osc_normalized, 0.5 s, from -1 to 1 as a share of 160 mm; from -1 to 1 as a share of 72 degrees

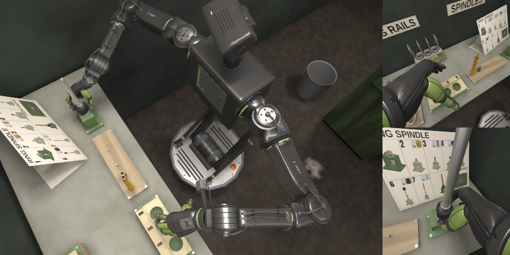R 520 -348 934, 29 39 -87, 81 -59 1, 51, tips 15 14 124, 24 80 126, 6 80 125, -10 41 64, -21 39 59. L 457 266 1090, -8 -43 -90, -98 18 0, 96, tips 15 12 123, 21 -106 124, 4 -106 125, -13 -107 122, -28 -104 102. Base. Camera 513 366 2005, -28 -30 -91, -80 60 5

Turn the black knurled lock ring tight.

[0.013, -0.003, 0.001, 0.003, -0.001, 0.412, -0.07, 0.000, 0.000, 0.000, 0.000, 0.000, 0.000, 0.000, 0.000, 0.000, 0.000, -0.005, 0.009, 0.000, 0.000, 0.000, 0.003, 0.002, -0.002, 0.000, 0.000, 0.000, -1.00, 0.000, 0.000, 0.000, 0.000, 0.000, 0.000, 0.000, 0.000, 0.000, 0.000, 0.000, 0.000, 0.000, 0.000, 0.000, 0.000, 0.000, 0.000]
